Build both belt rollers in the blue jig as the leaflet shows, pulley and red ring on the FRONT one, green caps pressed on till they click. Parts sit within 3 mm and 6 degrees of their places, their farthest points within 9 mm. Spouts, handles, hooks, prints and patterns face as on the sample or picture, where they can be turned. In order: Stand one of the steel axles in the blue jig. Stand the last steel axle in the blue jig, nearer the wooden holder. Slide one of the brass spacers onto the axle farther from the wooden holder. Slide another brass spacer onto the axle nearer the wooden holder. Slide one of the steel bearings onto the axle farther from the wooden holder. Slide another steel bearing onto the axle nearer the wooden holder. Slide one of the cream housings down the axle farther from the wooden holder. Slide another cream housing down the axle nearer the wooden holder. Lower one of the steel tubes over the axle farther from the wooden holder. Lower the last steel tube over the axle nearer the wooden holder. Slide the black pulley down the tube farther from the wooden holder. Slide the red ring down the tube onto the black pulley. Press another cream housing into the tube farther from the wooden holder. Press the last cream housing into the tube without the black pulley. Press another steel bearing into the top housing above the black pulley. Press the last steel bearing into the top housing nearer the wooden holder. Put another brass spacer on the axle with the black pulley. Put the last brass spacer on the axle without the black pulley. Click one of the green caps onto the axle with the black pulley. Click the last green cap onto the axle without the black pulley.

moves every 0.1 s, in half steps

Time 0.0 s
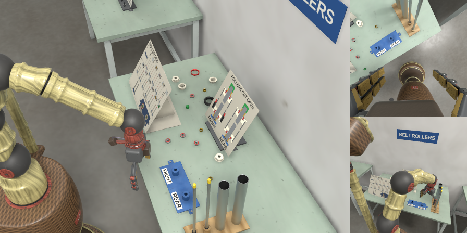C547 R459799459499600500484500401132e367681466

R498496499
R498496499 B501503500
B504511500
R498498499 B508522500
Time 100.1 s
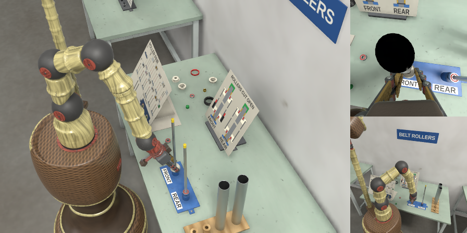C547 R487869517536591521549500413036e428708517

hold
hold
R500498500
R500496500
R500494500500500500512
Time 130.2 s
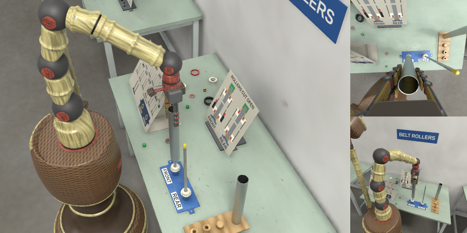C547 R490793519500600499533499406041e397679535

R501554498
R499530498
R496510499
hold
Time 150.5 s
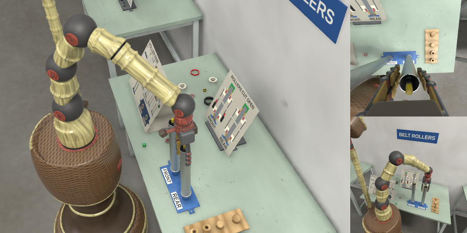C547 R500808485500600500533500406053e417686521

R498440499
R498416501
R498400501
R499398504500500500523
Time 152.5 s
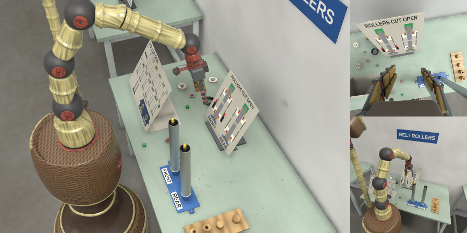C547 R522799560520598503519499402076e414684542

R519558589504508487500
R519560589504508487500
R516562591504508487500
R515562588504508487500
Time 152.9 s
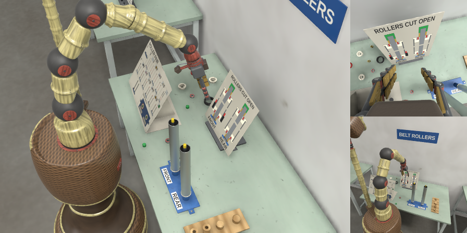C547 R526812580529596502512499401076e421688550

R513562588504508487500
R513564588504508487500
R511566587504506487500e545536558
R509566586502506486500e542540561
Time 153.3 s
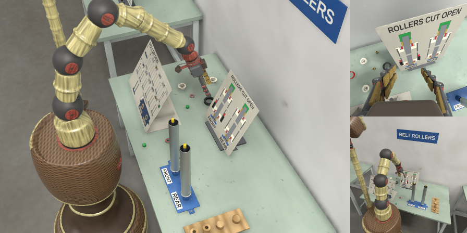C547 R529824596536593502507499400076e429694560

R505566585502508486500e541546565
R501570586502508488500
R499570584504506489500
R498574581504506489500
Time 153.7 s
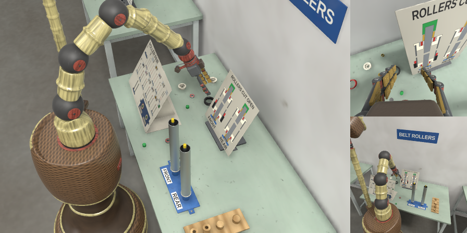C547 R531841617545589499500499400076e436704573

R497576577503504490500
R498580575502502494500
R503584566501502496500
R506586556
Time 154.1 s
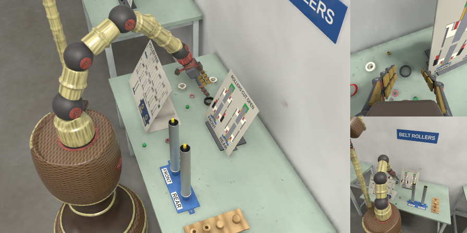C547 R532858633548588498498499400076e441719586

R512576537
R516558517
R513532506
R504514499
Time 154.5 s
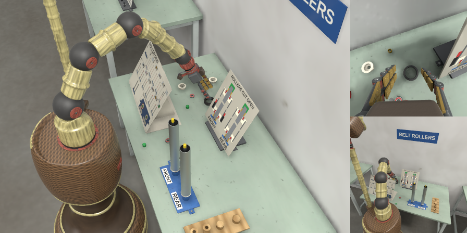C547 R535869637548587498498499400076e446730592

hold
hold
hold
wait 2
R499496497
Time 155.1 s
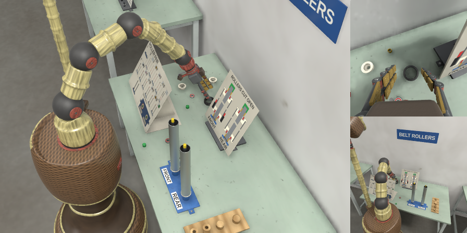C547 R535870637549587499498500400076e446731592

hold
R497496495
R497496497
hold
hold
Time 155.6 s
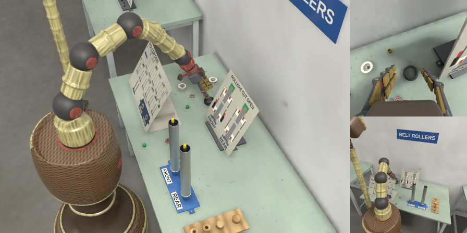C547 R535870637549587499498500400076e446731592

R496506493
R495516488
R496534486
R497542491500500500487
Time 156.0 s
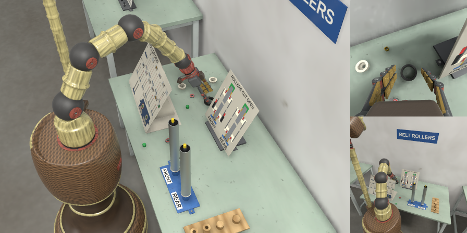C547 R534875635548588499498500400076e447733592

R495536494
R497520497
R497506497
hold
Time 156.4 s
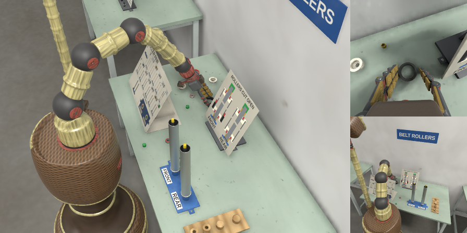C547 R534880634548587499498500400063e448738593

hold
R498498499500500500479
R498498499
hold
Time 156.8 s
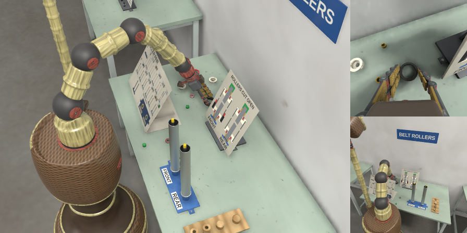C547 R534880635548588499498500400055e449738593

hold
hold
hold
hold
hold
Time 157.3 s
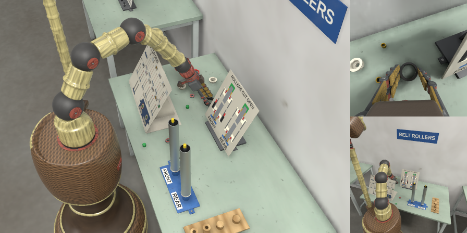C547 R534880635548588499498500400054e449738593

R499484498
R499466498
R497436497
R494414492
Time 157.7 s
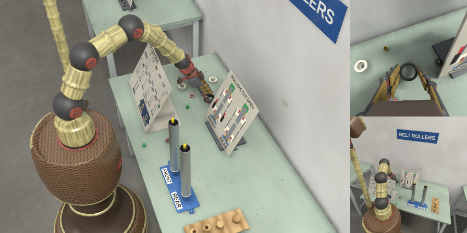C547 R534871634549587499498500400054e447733591

R493396483
R488392471500500500500
R485392460
R480398448500498500500
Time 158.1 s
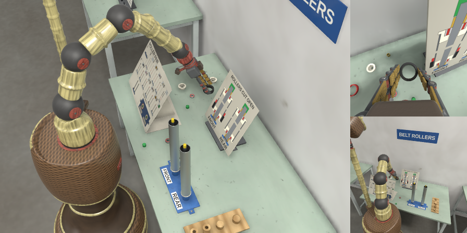C547 R531850628549587500499500400054e440717583

R477404439498496499500
R476410430498494499500
R472416427499490502500
R470420422499488502500
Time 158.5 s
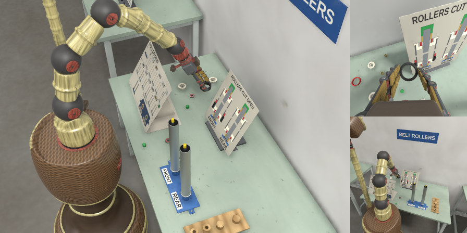C547 R526832613549587503505500400054e429701570

R468422419498486499500
R468424419498486499500
R467424417499486502500
R469424417499486502500
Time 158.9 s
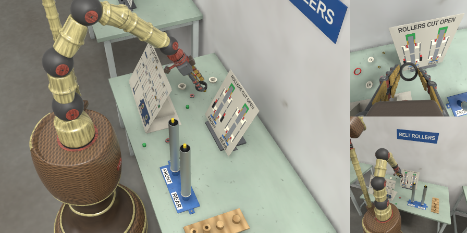C547 R519816596548587508516500401054e416689556

R468424419498486501500
R468424419498486499500
R466422419498486499500
R466422419500486500500
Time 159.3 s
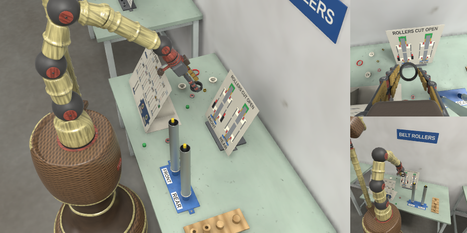C547 R513801579548587513526500404054e400681544

R466424419499486502500
R467426417498486501500
R468428415498486499500
R466428414498486499500
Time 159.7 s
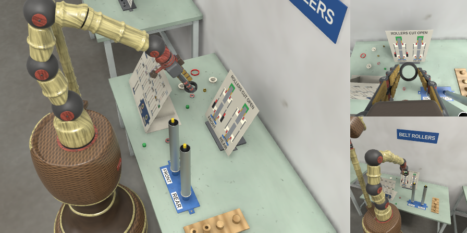C547 R506786562546587518537500407054e383678538

R464432412498486501500
R463438409498486501500
R462446405499488502500
R462454400500490500500
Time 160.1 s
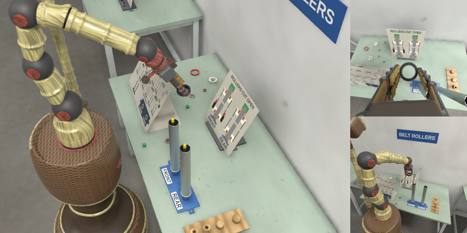C547 R498774543544587523546501411054e371678538

R458468397498494499500
R456486397498496501500
R460510404498498501500
R469528417
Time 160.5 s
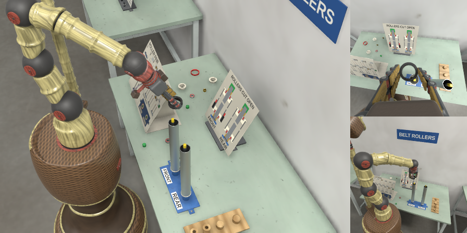C547 R490773523543587525549500413054e368678542

R479532445
R486526471
R491514487
hold
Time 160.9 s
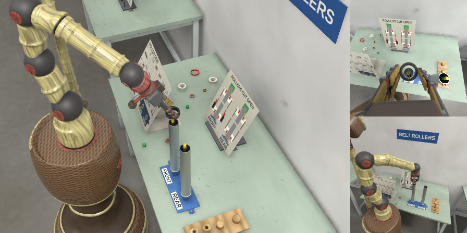C547 R488778517543587524549500413054e371678542

hold
hold
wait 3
R498506499
R498518499
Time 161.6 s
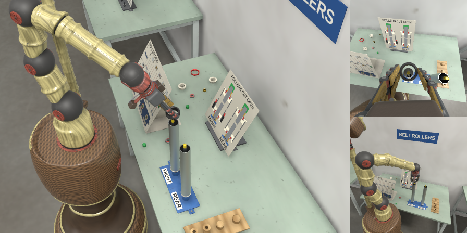C547 R488778517543587523548500413054e371678542

R498532499
R498540499e521496488
R498540501e522496488
R498534501e520498489
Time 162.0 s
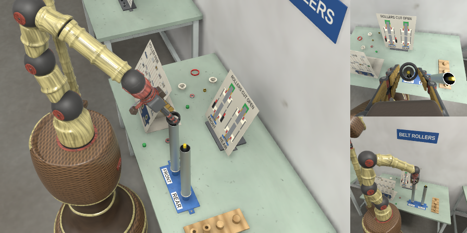C547 R488787517543587524548500413054e375678540

R498524499e515502492
R498516499e511502493
R496512499e510500495
R496512499e510500495
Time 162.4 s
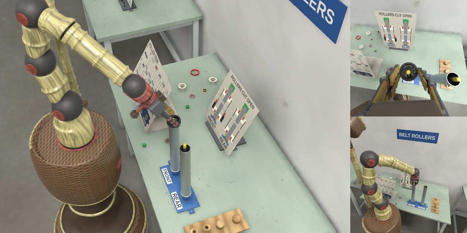C547 R488791518543587524548500413054e377678539

Re508500494
R498508499
hold
hold
R498518499
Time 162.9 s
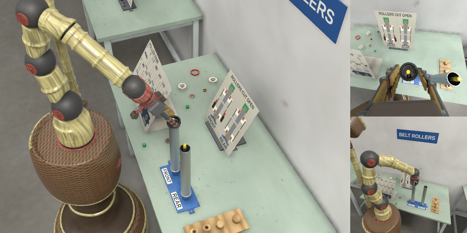C547 R488792517543587524548500413054e377678539

R498536501
R496566501
R496592499
R494612498
